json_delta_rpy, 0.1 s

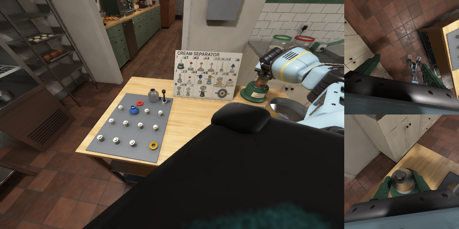R 272 -935 1003, 1 -71 -70, -100 -3 2, 58. L 472 410 1160, 0 0 -100, 0 -100 0, 110. Base. Head -40 48. Camera 138 -51 1378, 51 -43 -74, -64 -77 0

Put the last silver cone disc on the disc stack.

{"right": {"grip": 0.65}}
